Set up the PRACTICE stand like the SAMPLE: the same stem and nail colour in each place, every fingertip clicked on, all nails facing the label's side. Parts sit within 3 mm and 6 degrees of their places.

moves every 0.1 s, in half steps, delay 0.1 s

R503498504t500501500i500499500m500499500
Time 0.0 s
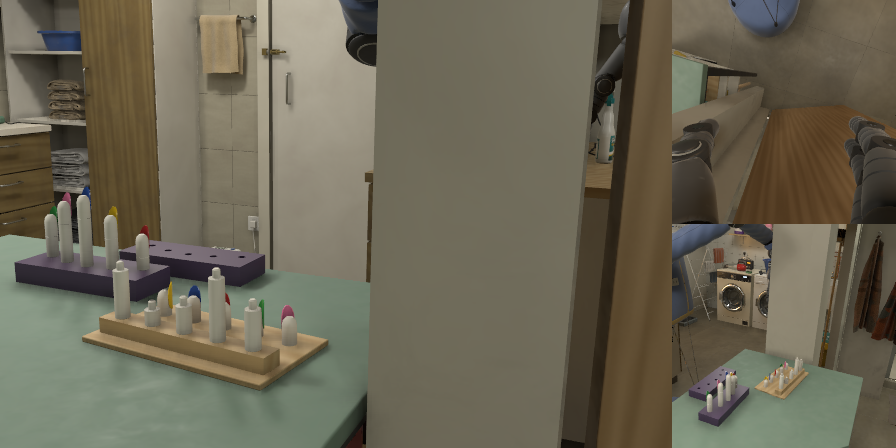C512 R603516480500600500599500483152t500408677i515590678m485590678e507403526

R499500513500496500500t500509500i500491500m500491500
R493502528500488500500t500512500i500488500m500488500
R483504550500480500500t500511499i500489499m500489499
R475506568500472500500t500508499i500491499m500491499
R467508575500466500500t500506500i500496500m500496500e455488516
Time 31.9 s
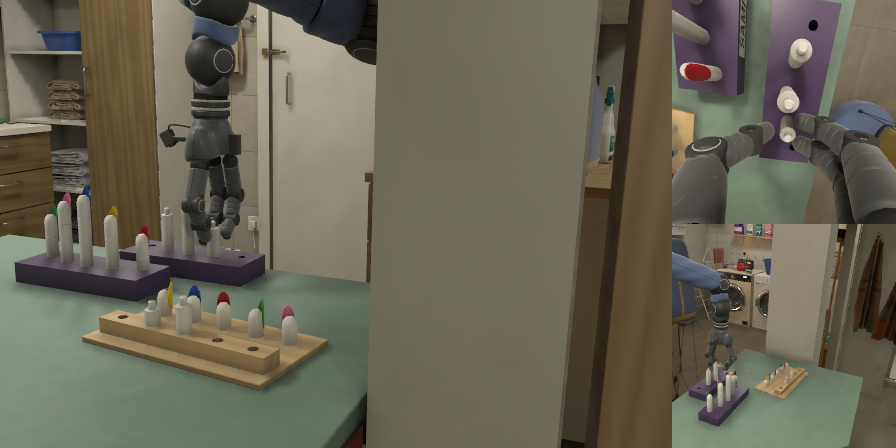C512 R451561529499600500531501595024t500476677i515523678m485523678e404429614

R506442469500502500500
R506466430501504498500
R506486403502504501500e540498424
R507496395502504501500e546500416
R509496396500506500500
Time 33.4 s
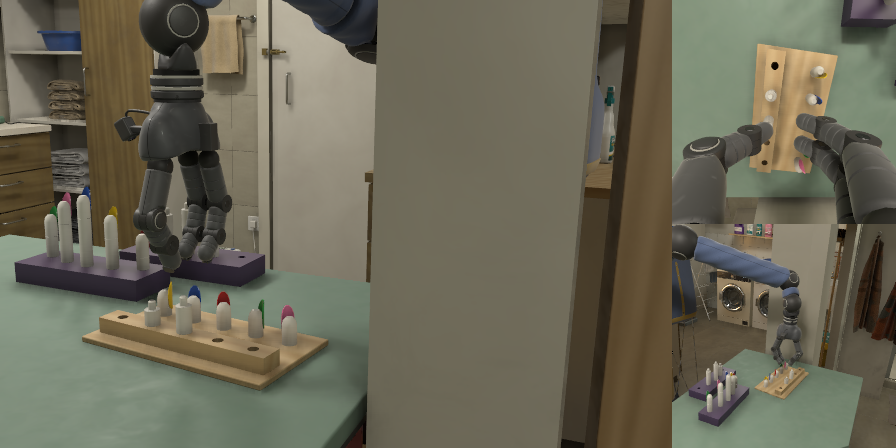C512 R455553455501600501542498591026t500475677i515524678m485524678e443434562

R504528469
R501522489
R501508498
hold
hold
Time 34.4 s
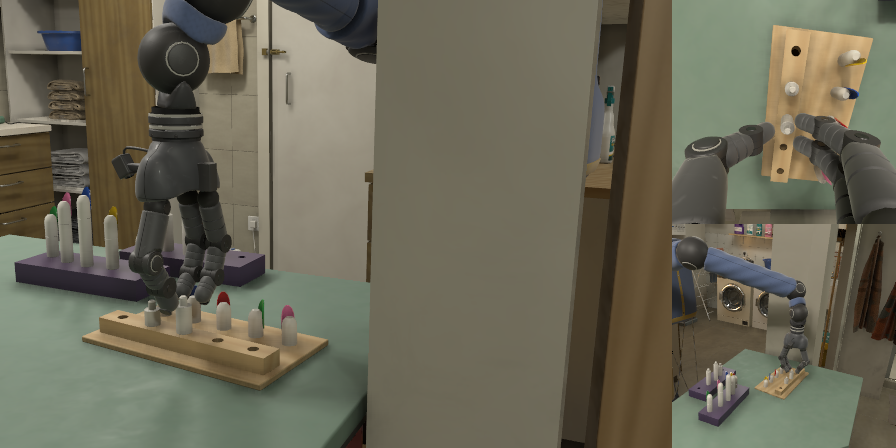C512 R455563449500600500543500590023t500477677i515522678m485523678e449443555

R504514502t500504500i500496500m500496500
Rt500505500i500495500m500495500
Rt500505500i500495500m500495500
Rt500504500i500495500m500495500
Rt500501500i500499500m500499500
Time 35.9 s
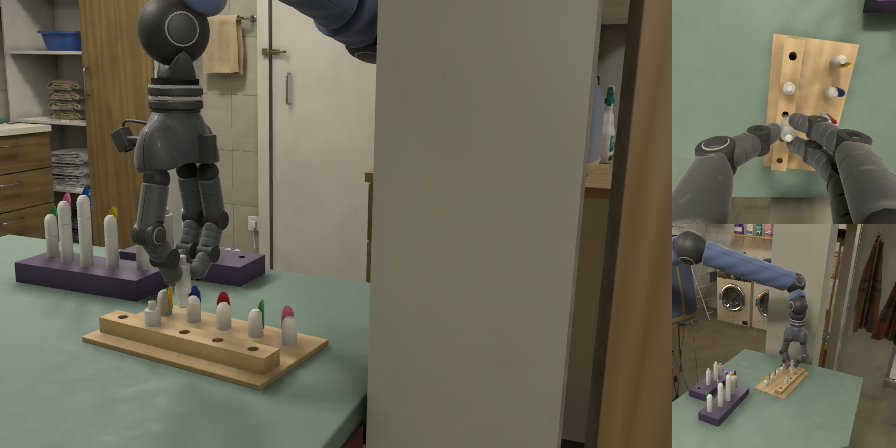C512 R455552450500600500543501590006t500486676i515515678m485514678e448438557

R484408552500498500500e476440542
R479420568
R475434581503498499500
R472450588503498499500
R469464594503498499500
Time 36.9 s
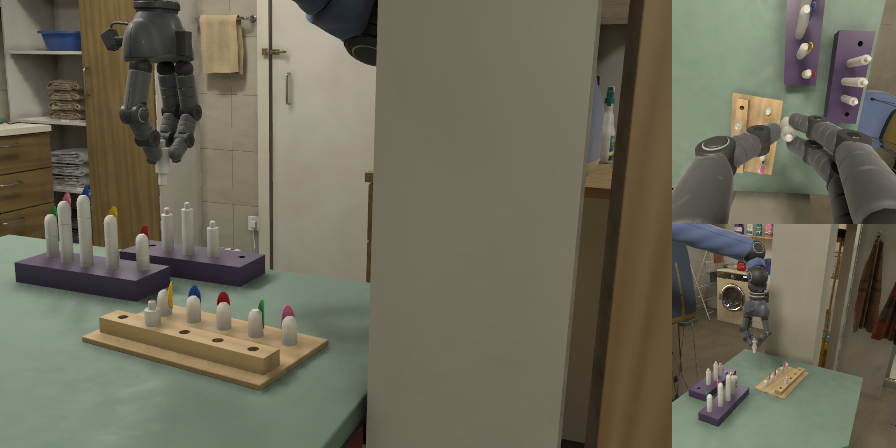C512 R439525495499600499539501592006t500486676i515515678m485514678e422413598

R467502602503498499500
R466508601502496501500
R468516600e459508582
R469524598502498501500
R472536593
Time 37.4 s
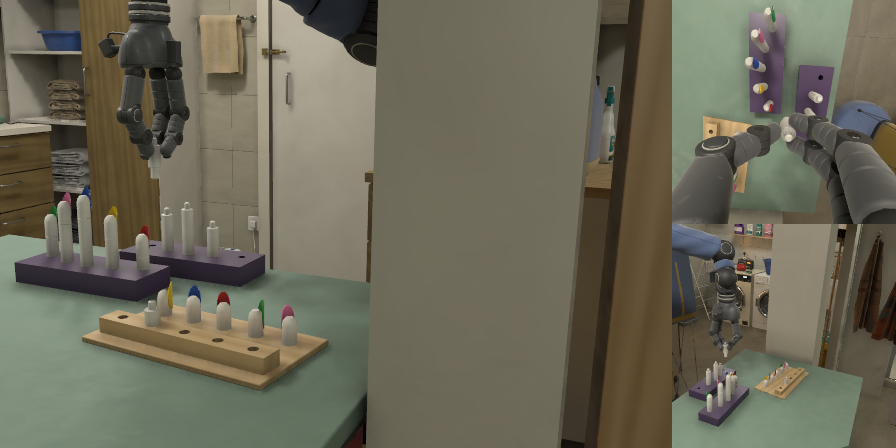C512 R430528523498600499537501593006t500486676i515515678m485514678e408413623

R472548587503498499500
R477564573
R481576559502498501500e473542538
R488584541e479542517
R496578522e481544502
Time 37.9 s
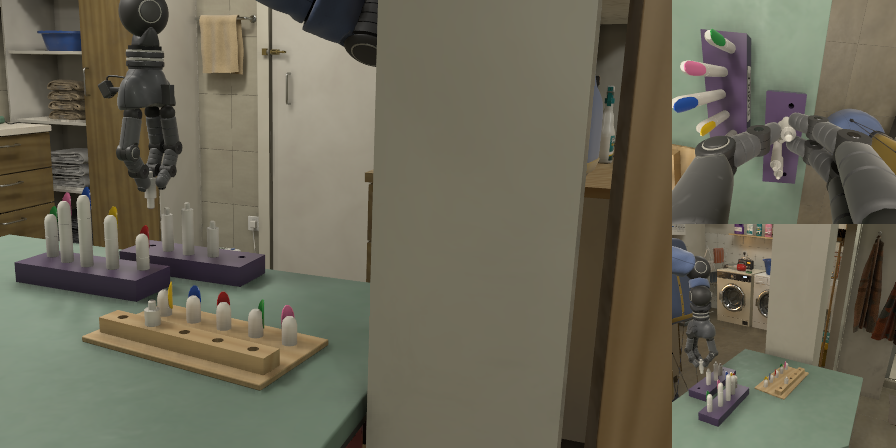C512 R423544542499600500535500594006t500486676i515515678m485514678e398422641

R499560511
R500536504
R502514501
R504502502
hold
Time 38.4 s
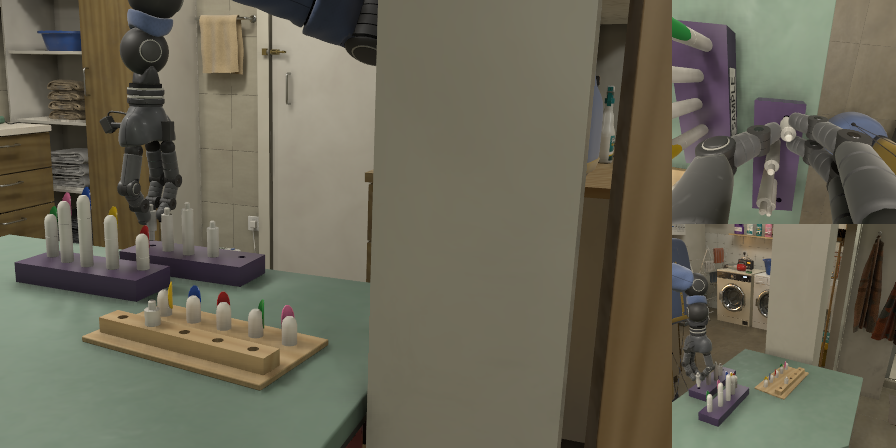C512 R422559545498600501535500594006t500486676i515515678m485514678e395430641

hold
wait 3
R504496500
hold
hold
R502496501
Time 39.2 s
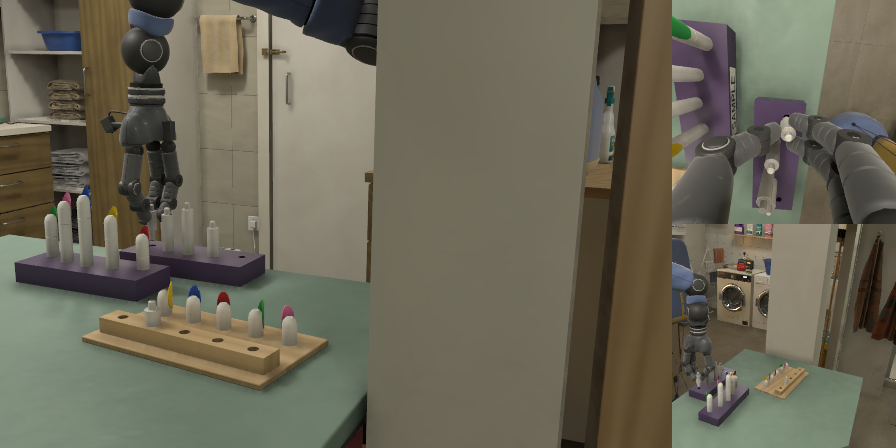C512 R422558545498600500535500594006t500486676i515515678m485514678e395430641

hold
R503500499500500496500
R503504499501500489500
R500512500501500489500
R502520501e489530504
R504524500e488536501
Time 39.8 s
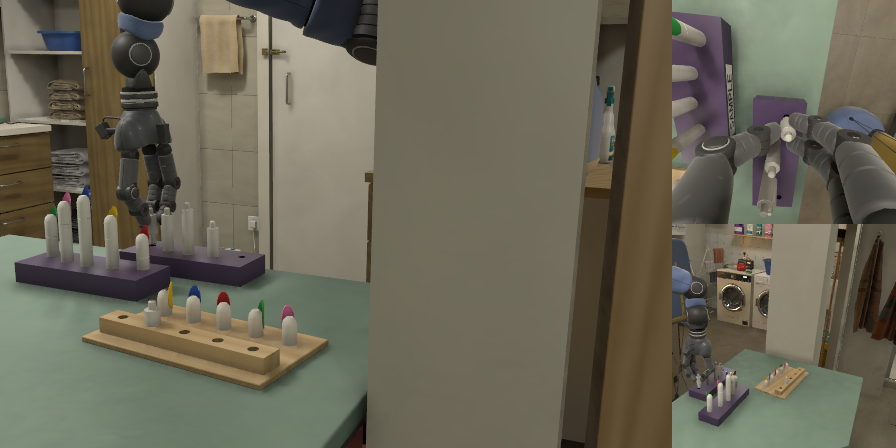C512 R422561545504600501535498594006t500486676i515515678m485514678e394432642

R504524500e488536503
R504522502e490530502
Re493520501
Rm500498500
hold
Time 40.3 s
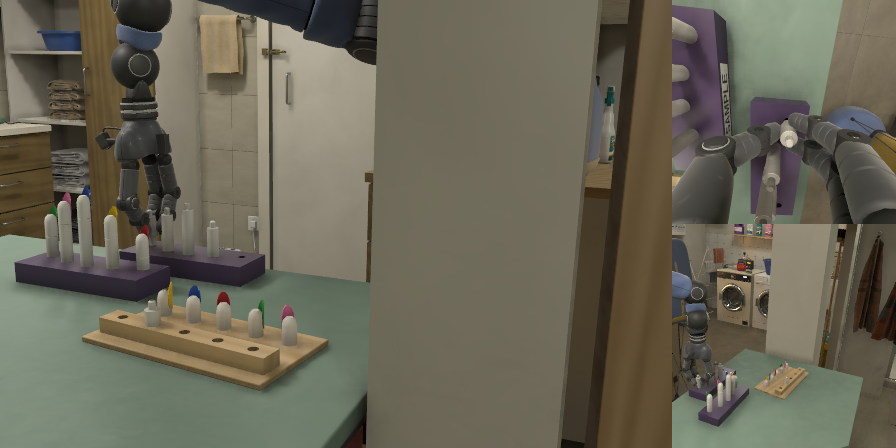C512 R422564545505600501535498594005t500486676i515514678m485513677e392438642

hold
R504498502
R502492501
R502488501
R502484501
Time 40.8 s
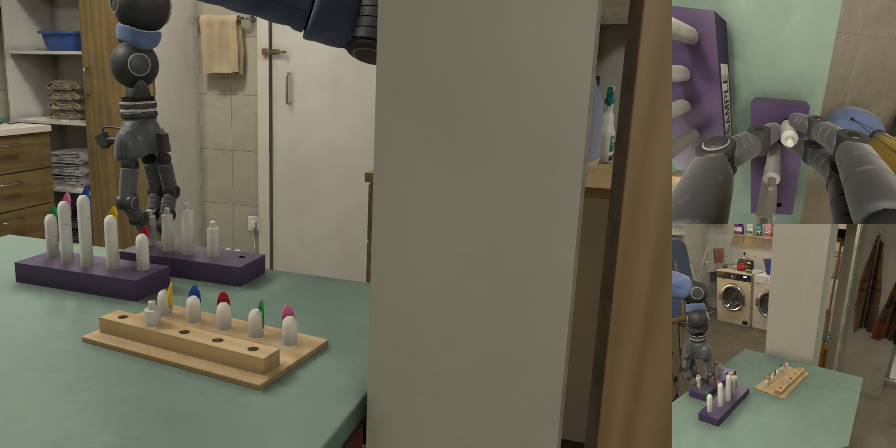C512 R422564545505600501535498594005t500486676i515515678m485513678e392438642

R504488502
hold
hold
hold
R504496500503500508500
R507498499507500514500
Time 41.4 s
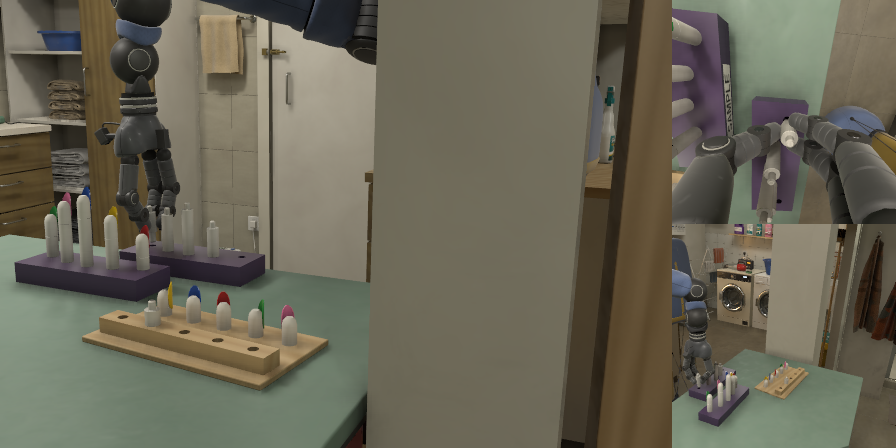C512 R422562545505600501535498594005t500486676i515515678m485513678e392438642

R508500497507500512500
R505502498
R502510501
R501520503
R502524501
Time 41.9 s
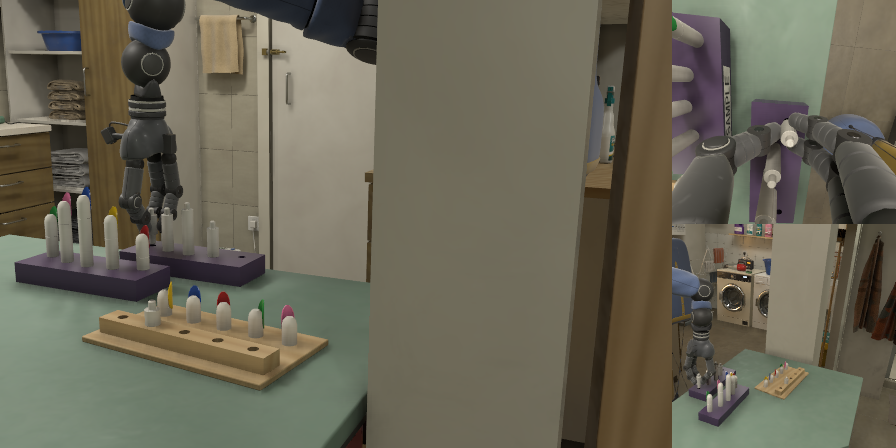C512 R422564545497600505535497593005t500486676i515515678m485513678e394436636

R503520499
R504510500
hold
hold
Rt500505498i500495498m500498499
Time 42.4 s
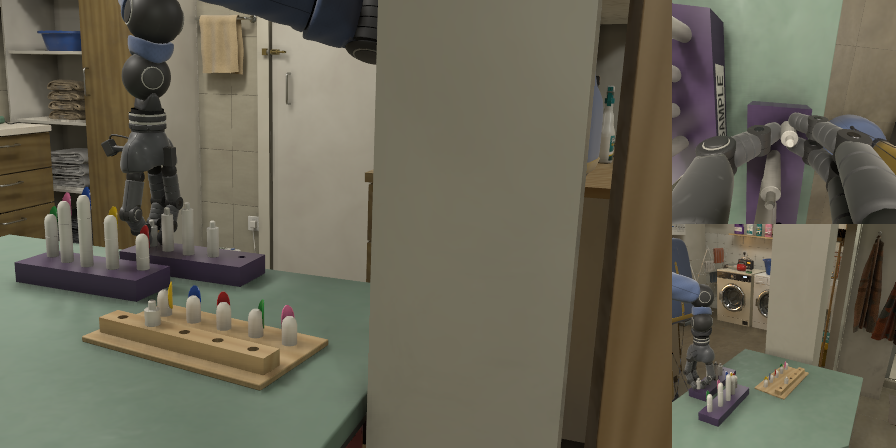C512 R422568545497600505535496593005t500486676i515515678m485513678e394439635

R502496501t500502499i500498499m500499499
Rt500499500i500501500m500501500
Rt500498500i500502500m500502500
Rt500497500i500503500m500504500
Rt500496500i500504500m500505500
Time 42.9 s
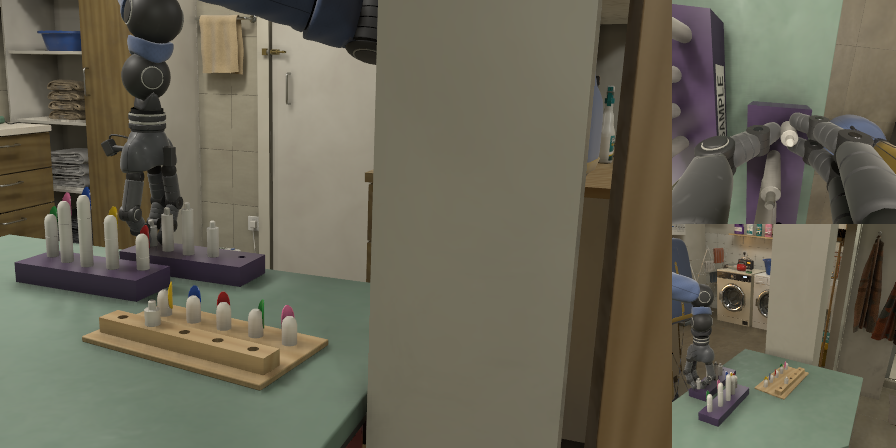C512 R422568545497600505535497593008t500485676i515516678m485514677e394439635

Ri500504500
hold
R504494500t500496500i500502500m500503500
R504480500t500494500i500503500m500504501e505488498
R502462501
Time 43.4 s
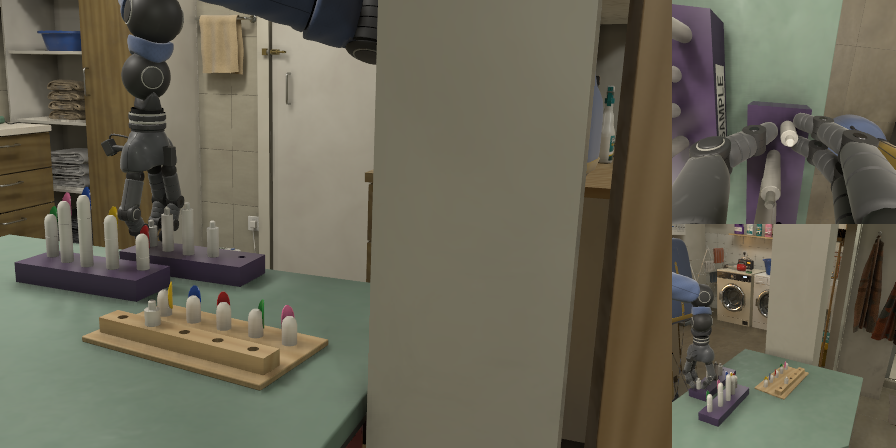C512 R422568545497600505535497593016t500481677i515521678m485519677e394439635

R502440501m500503500
R504424502502500501500
R505406498m500501500e513456510
R506396492e515450509
R514410465500500500500e522454482
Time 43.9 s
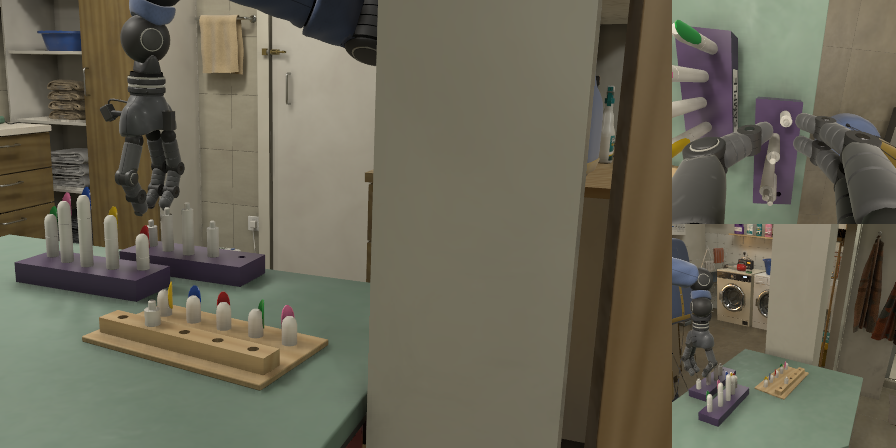C512 R422554545497600505535496593026t500475677i515523678m485523678e396429638

R520430434500502500500e540442444
R525456410500502500500e547448418
R527476400500502500500e542476411
R528490398498502499500e536498411
R527494400496504500500
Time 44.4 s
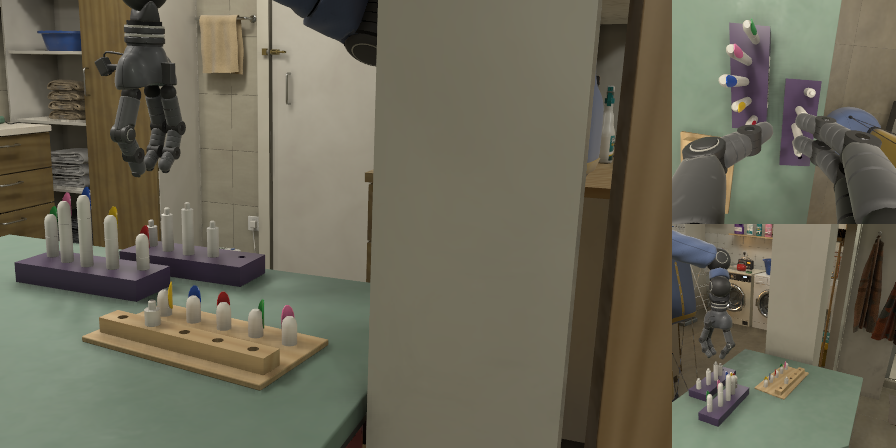C512 R427535526497600505536496593026t500475677i515523678m485524678e407416623

R530496399
R530498399497502501500
R528500398497502501500
R530502399496502498500e547518414
R528508398496504500500
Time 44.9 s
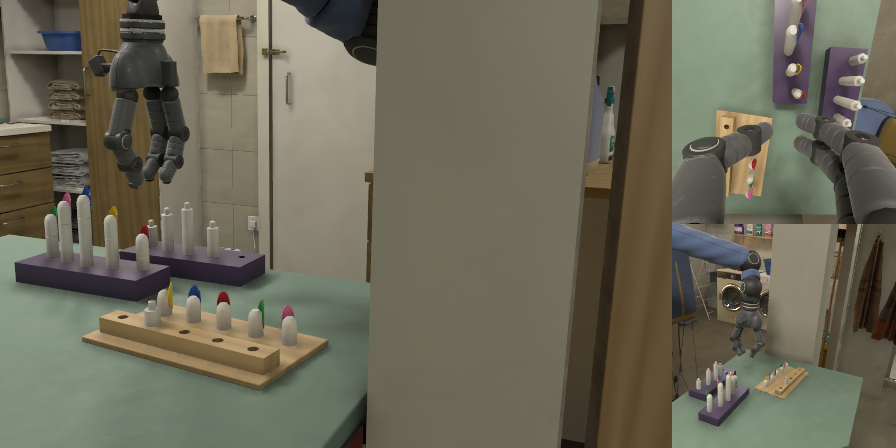C512 R434535497498600504539497592026t500475677i515523678m485524678e419418598

R527514400496504500500
R529522401496502500500
R526532406496502500500
R523548414
R521562423496502500500
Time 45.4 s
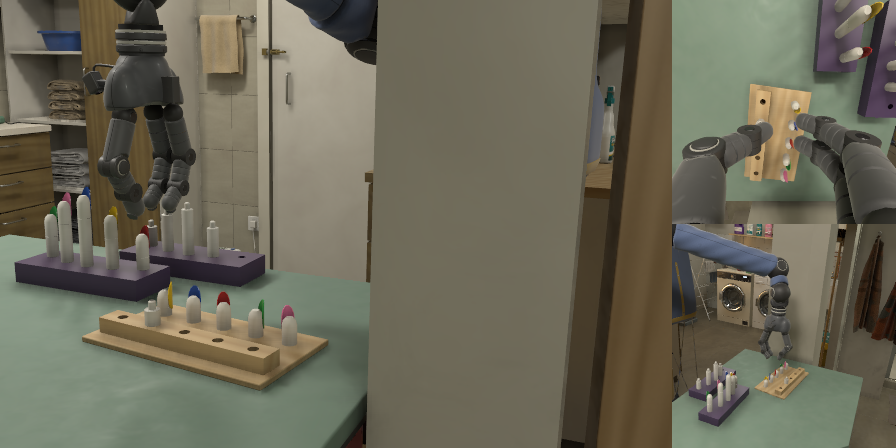C512 R441539471499600502541498591026t500475677i515523678m485524678e434426574

R516572443
R510576465496502503500
R505562485
R502540496
R500518500
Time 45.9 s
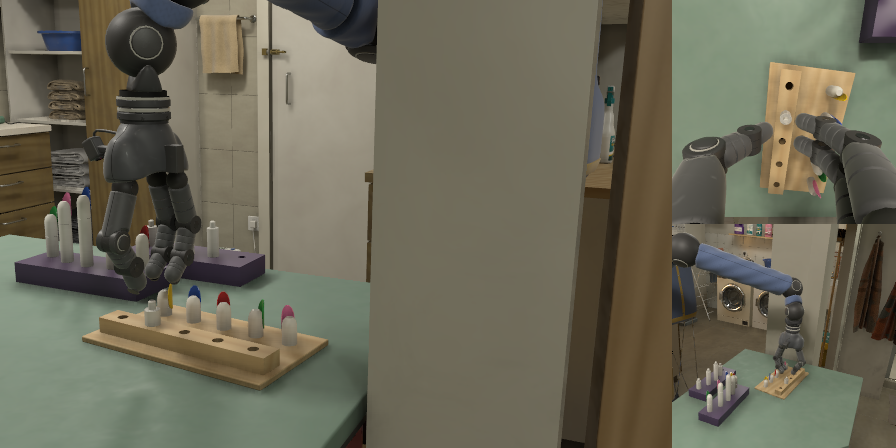C512 R445560455499600501543499590026t500475677i515523678m485524678e442441560

hold
hold
hold
hold
R503498504
hold
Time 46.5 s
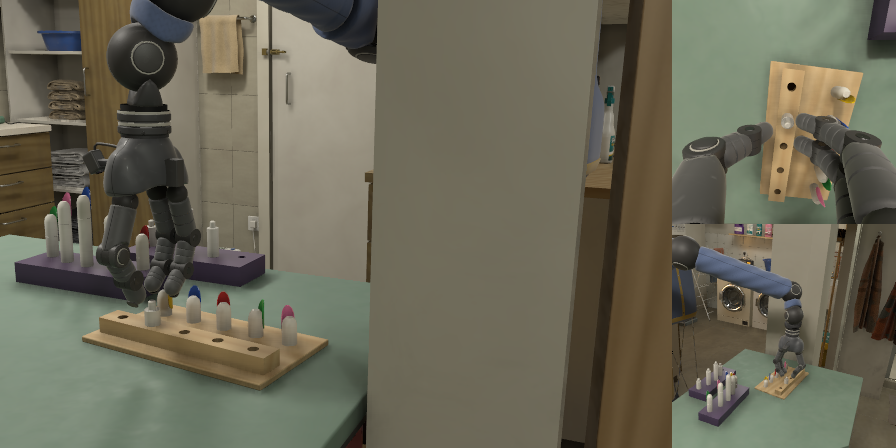C512 R445562454499600500543500590026t500475677i515523678m485524678e442442560

R501498503
hold
hold
hold
R504514502501500498500t500501500i500499500m500499500
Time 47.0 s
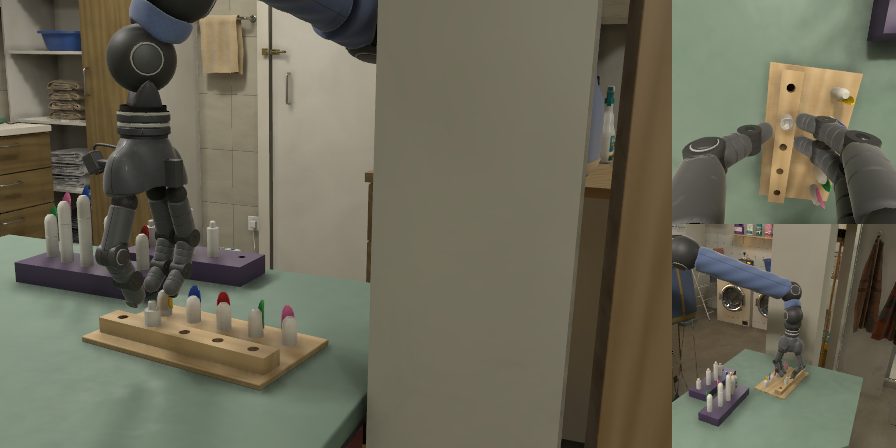C512 R445562455499600500543500590026t500475677i515523678m485524678e441442561

R501530503t500504499i500496499m500497499
R499534502t500505500i500494500m500495500
R502524501m500495500
R504512502t500504500i500495500m500496500
Rt500504500i500495500m500495500
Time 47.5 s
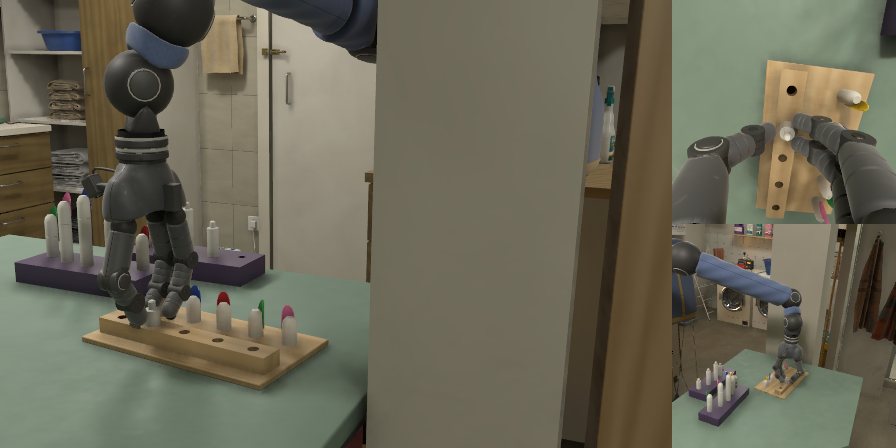C512 R444570455500600501543499590016t500480676i515518678m485519678e441447560

Rt500504500i500495500m500495500
Rt500504500i500495500m500495500
Rt500499500i500495500m500499500
Rt500501499i500499499m500499499
Rt500505498i500497498m500497498
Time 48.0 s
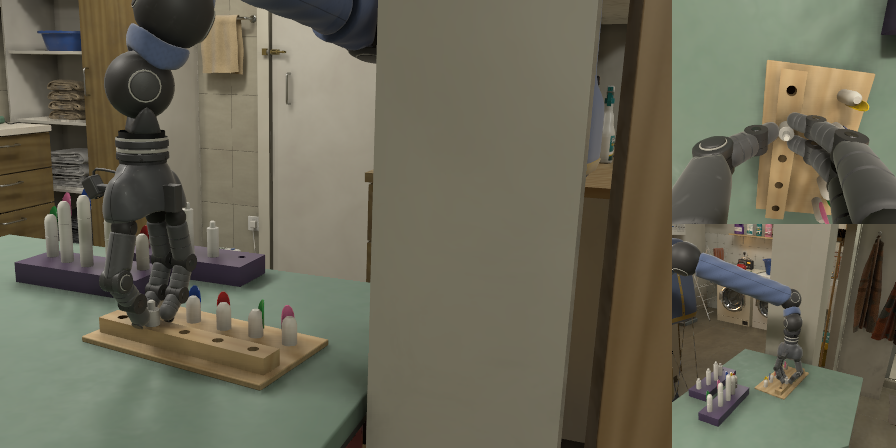C512 R444570455500600501543499590009t500482677i515513679m485515678e441447560

Rt500507497m500496498
R504498500t500506498m500496499
Ri500497499
hold
hold
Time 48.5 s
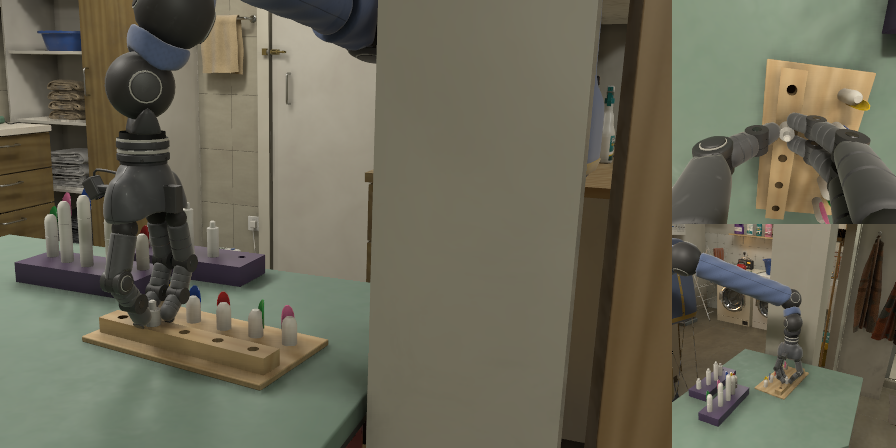C512 R445570455500600501543499590007t500484676i515513678m485515678e441447559

R502480501
R503460504
R504440511
R507432523
R516436550500498500500
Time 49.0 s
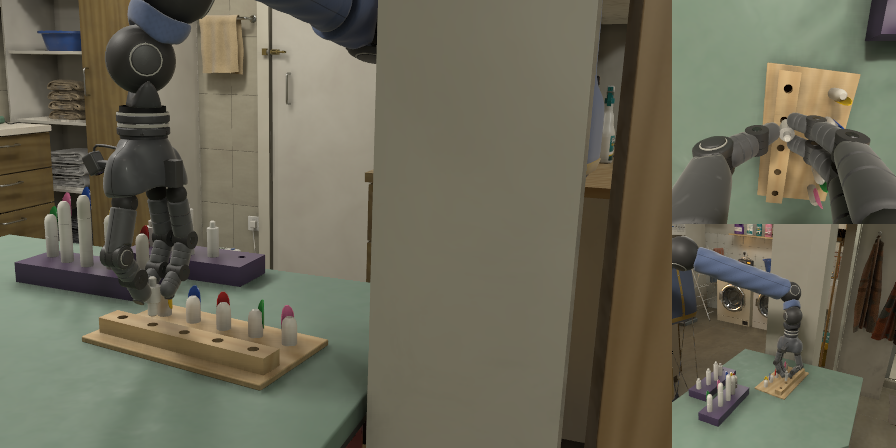C512 R445563456500600500543500590007t500484676i515513678m485515678e440443561

R522450579500496500500i500496498m500495498
R524466595t500506498m500494498
R526480601503498499500i500495498
R527494601503496499500e451484561
R529498602503496499500e455484563
